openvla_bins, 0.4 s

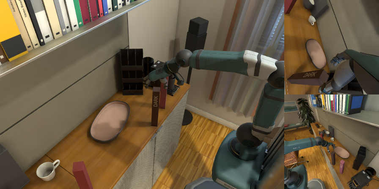R 70 -42 1060, 3 51 86, -100 -7 7, 78, tips 15 0 125, 21 94 126, 4 93 125. Camera 1852, 0 -75 -66

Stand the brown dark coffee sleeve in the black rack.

128 135 139 128 130 129 167 128 136 127 128 120 127 128 124 128
